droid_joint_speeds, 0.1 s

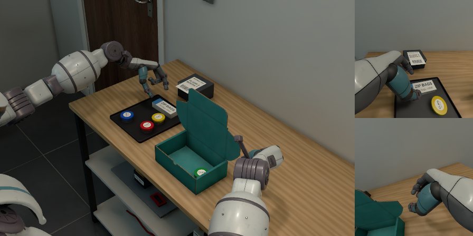R joints 80 52 -43 98 58 -46 74, 888 -236 173, 27 72 -64, 94 -35 0, 29, tips 21 33 153, 30 83 154, 6 83 155. L joints 85 39 -30 60 78 -60 12, 971 370 89, 3 -60 -80, -100 -6 0, 39, tips 21 -17 153, 22 -98 155, 9 -54 92. Torso joints 371. Base. Camera -7 -922 1153, 51 61 -60, 77 -64 0

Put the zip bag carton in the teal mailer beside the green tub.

[0.00, 0.00, 0.00, 0.00, 0.00, 0.00, 0.00, 0.75, 0.000, 0.000, 0.000, 0.000, 0.000, 0.000, 0.000, 0.000, 0.000, -0.06, -0.03, -0.01, 0.03, -0.04, 0.07, 0.02, 0.68, 0.000, 0.000, 0.000, 0.000, 0.000, 0.000, 0.000, 0.000, 0.000, 0.000, 0.000, 0.000, 0.00]
